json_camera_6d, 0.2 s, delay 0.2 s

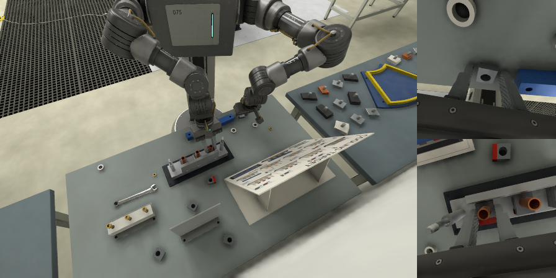R 7 36 767, 16 76 63, -90 37 -22, 27. L 165 -122 931, -9 22 97, -96 25 -14, 42. Base. Camera 741, -1 -53 -85
{"right": {"position": [0.007, 0.036, 0.767], "rotation": [0.403, 0.532, -0.745, -0.901, 0.374, -0.221], "gripper": 0.027}, "left": {"position": [0.165, -0.122, 0.931], "rotation": [0.271, 0.943, -0.191, -0.959, 0.247, -0.141], "gripper": 0.042}, "base": [0.000, 0.000, 0.000]}

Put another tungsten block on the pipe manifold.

{"right": {"position": [0.007, 0.037, 0.768], "rotation": [0.403, 0.532, -0.745, -0.901, 0.374, -0.220], "gripper": 0.042}, "left": {"position": [0.165, -0.122, 0.931], "rotation": [0.264, 0.945, -0.192, -0.961, 0.240, -0.137], "gripper": 0.000}, "base": [0.000, 0.000, 0.000]}
